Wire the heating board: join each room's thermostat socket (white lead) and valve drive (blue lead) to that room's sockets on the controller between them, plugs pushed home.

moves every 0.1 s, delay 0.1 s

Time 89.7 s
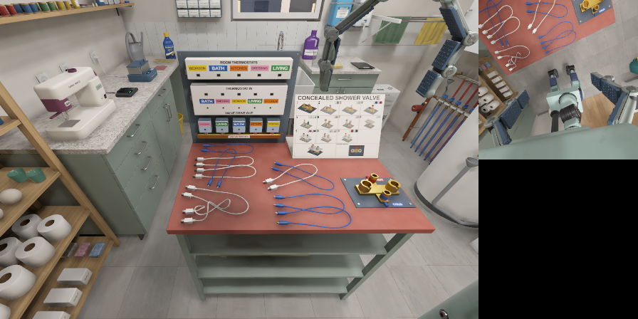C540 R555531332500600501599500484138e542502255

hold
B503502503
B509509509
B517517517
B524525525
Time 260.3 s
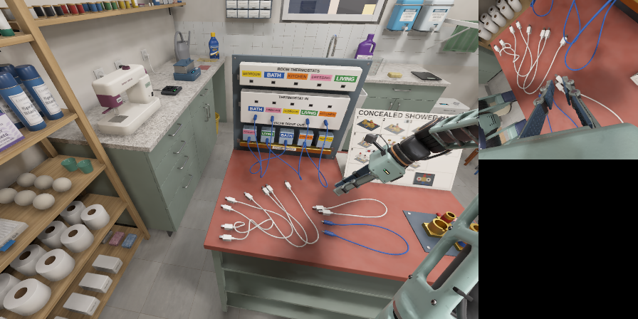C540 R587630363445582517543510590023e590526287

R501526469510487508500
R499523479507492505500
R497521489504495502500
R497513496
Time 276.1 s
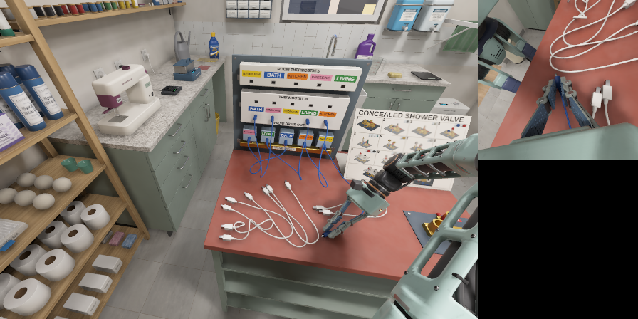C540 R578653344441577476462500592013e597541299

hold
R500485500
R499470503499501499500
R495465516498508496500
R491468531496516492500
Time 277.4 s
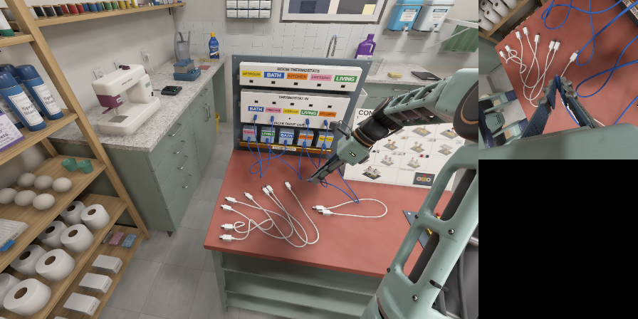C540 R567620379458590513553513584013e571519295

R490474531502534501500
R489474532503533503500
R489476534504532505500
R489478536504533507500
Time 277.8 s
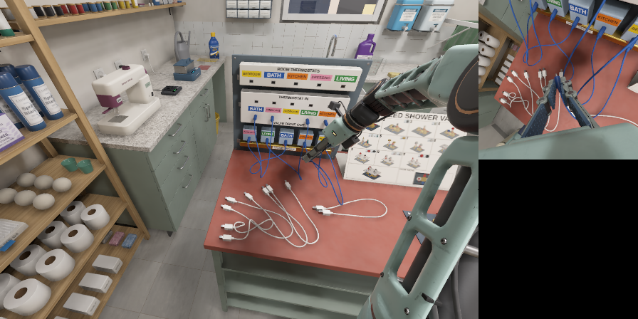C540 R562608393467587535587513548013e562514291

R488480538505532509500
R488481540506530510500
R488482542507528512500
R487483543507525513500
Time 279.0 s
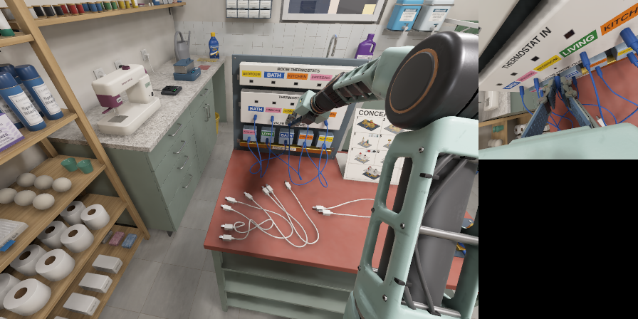C540 R553599430479571567589542484013e556518301

hold
R502500505500500501500
R504499510501501501500
R504500512
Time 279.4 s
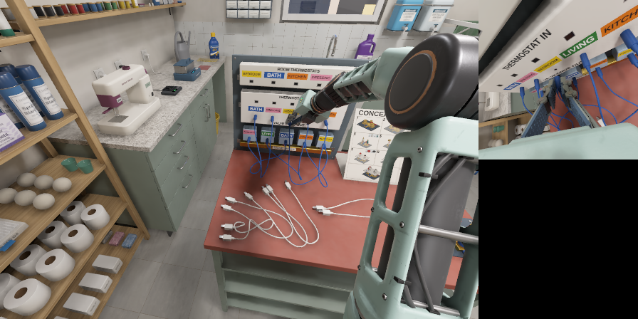C540 R554599432479570568589543484013e556519303

R502500510
R501500506
hold
hold
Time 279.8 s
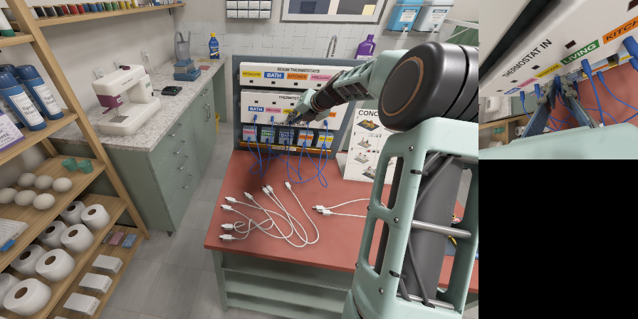C540 R555599434479570568589543484013e556521305

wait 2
R501501507
R502501512499500500500
R502501513
R501502510
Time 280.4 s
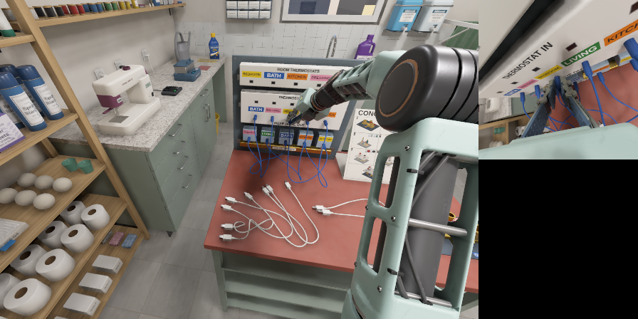C540 R555599436478572566589543484013e556523308

hold
hold
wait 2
R501501504
R500501500
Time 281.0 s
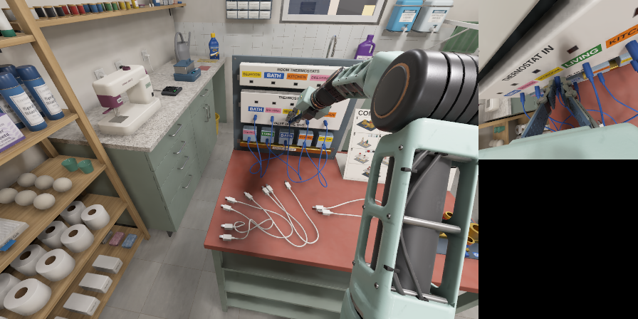C540 R555599436478572566589543484013e556522307

R500501499
hold
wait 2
R500500499500500500510
hold
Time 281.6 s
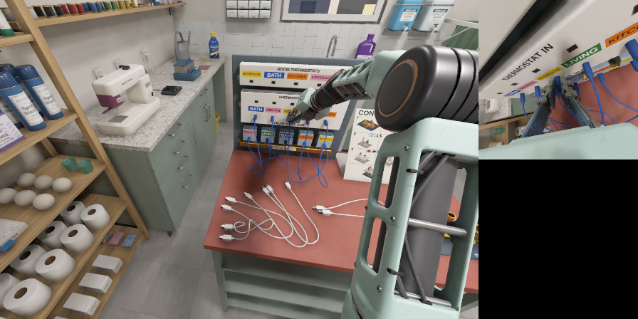C540 R555599435478571567589543484013e556521306

hold
R500500500
R501496496
R504486486500499500500
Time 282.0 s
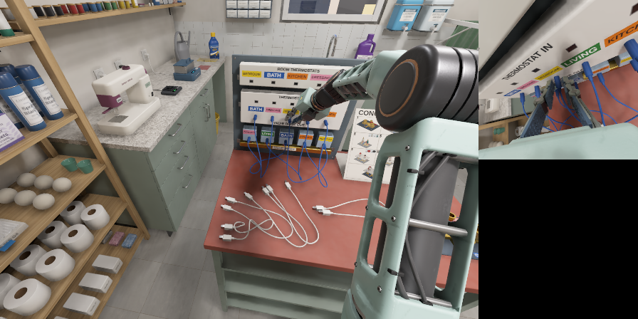C540 R555599435478571567589543484023e556521305

R502482473500496498500
R490494460499490496500
R476511453498485494500e494483473
R471521452498481492500
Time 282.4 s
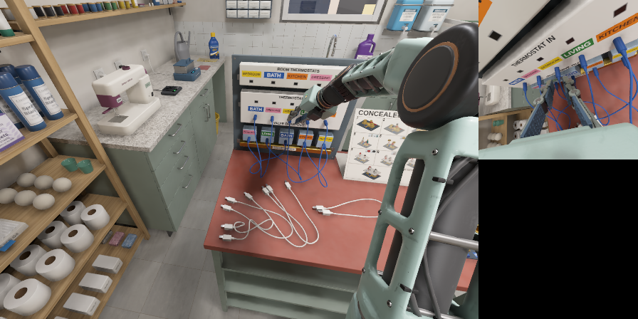C540 R553595421475572565592539493023e555513294

R468525452498478491500
R470526454498476491500
R470525455498474491500
R469524454499472491500
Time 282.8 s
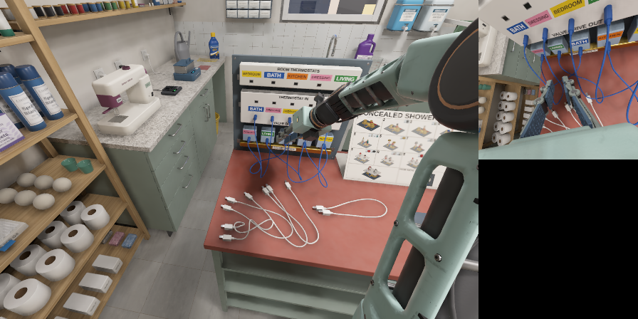C540 R539606400466577553594525524023e555510286

R470523453500471492500
R472522454500471492500
R472522455501471493500
R472523455501471494500
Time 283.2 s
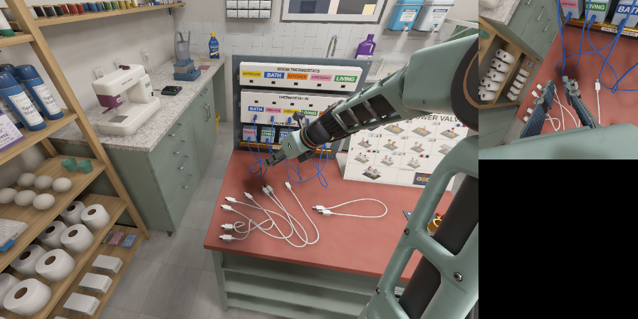C540 R527616380457582537578513562023e554508282

R472523454502471495500
R471523455503471496500
R469524455503472497500
R469525456502474497500
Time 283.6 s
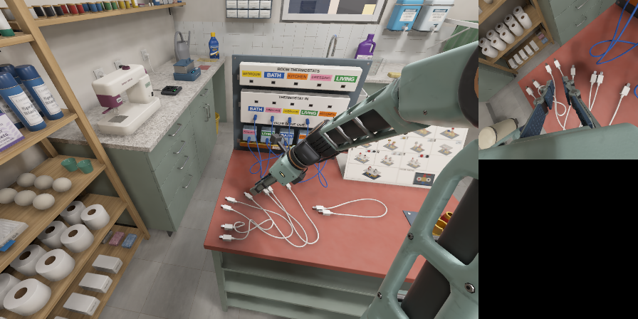C540 R514626360450584520545505589023e554508281

R470525457502477498500
R472523463502481499500
R477521471501486500500
R483521480501492500500
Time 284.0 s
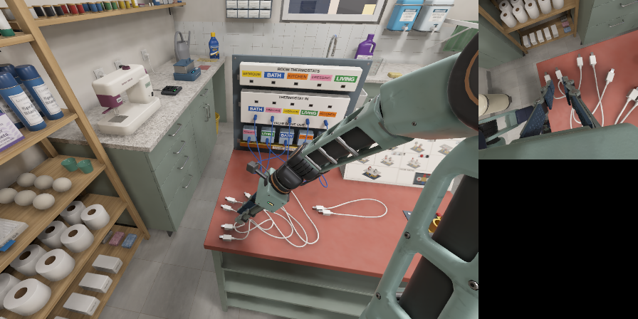C540 R501637343449585507514501599023e555509285

R490518489501496500500
R496509495500498500500
R499502500
R500500501
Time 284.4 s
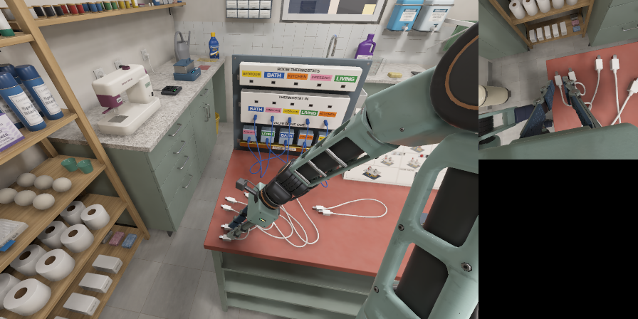C540 R497643338448585504508500600023e556511289

hold
hold
R497512499
R493523499500499501500
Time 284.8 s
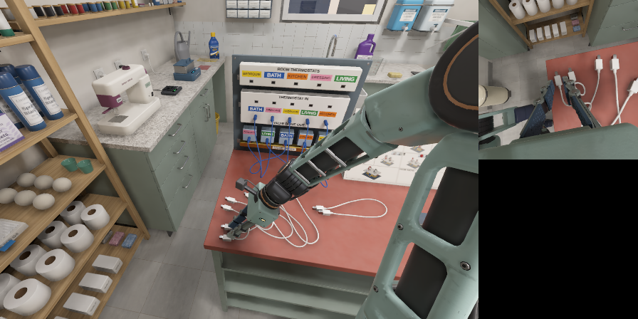C540 R496646338448585504508500600023e557513291

R493525499
R496519500
R498510500
hold
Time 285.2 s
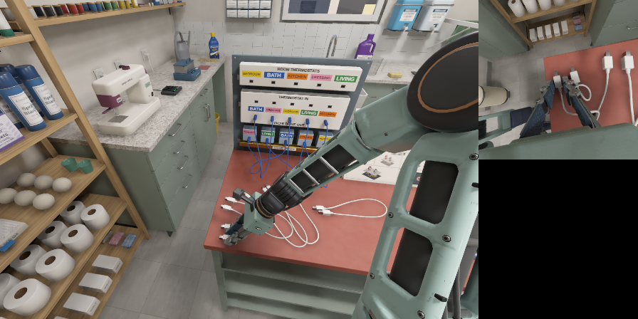C540 R494652338447585504507500600023e561518300

R499503500
hold
R499503500500500500490
R499503500500500500490
R499503500500500500490
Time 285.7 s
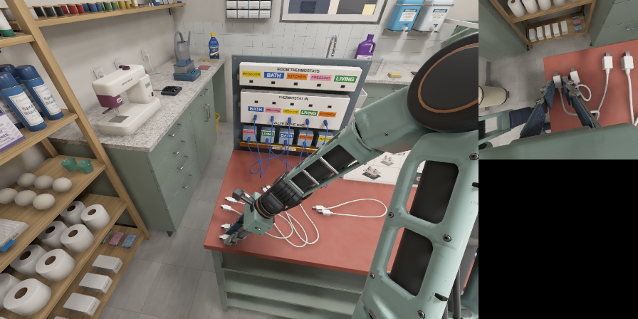C540 R494652338447585504507499600018e561518300

R499503500499500500482
hold
hold
hold
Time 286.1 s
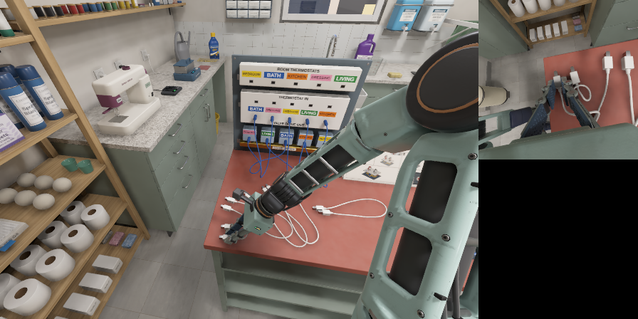C540 R494652338447585504507500600016e561518300

hold
R500485500
R501468504499501501500
R505462519497508503500
R509465537493515506500
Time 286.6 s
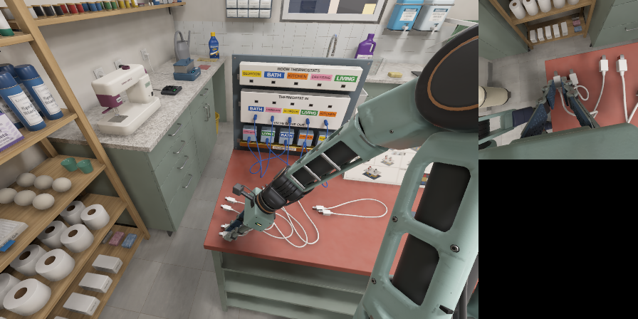C540 R495643340447584504510501600016e557512291

R511468545490520510500
R511469545489524512500
R512470543489527514500
R513471542488528515500
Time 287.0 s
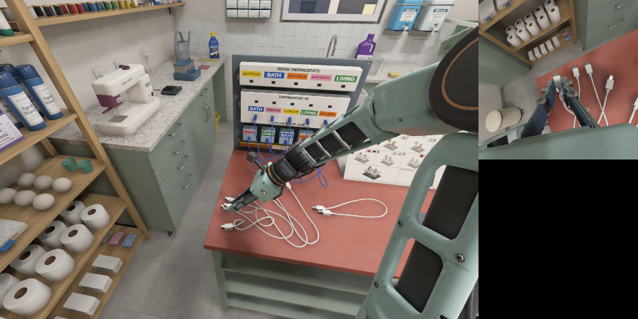C540 R500630358437577511539519590016e560513291

R513473541487527517500
R513474539487526518500
R514475539488525519500
R515475539488525520500
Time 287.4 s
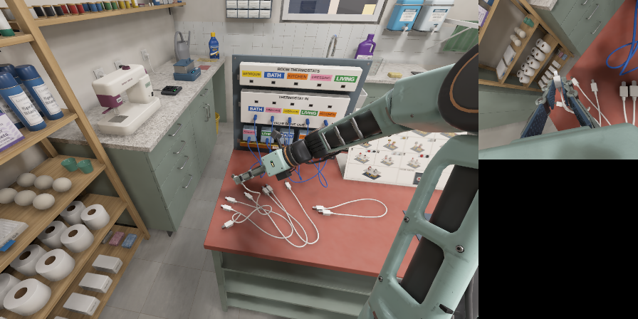C540 R506616378425561527563552558016e566516294

R515475539489523522500
R514475539489522523500
R514475540490521523500
R513474541491519524500
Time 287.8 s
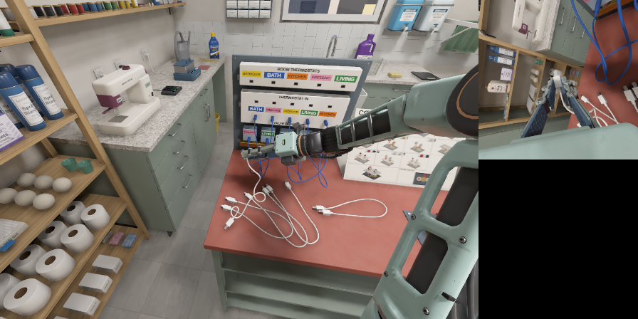C540 R512607393420543542557577529016e573521297

R512474542492517524500
R511473544493515524500
R509471546494513524500
R509471546495511523500
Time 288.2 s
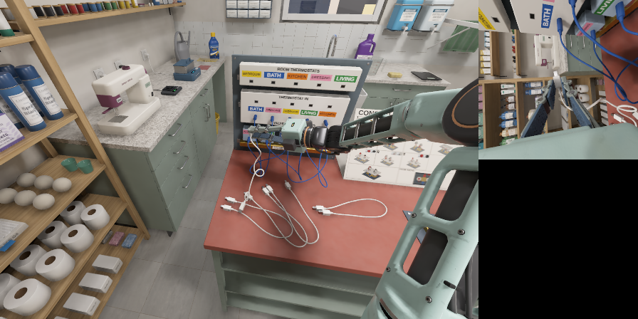C540 R517595412420520557529595507016e579529303

R507474542497508519500
R505479537498506514500
R504493529499504509500
R502506521500503506500
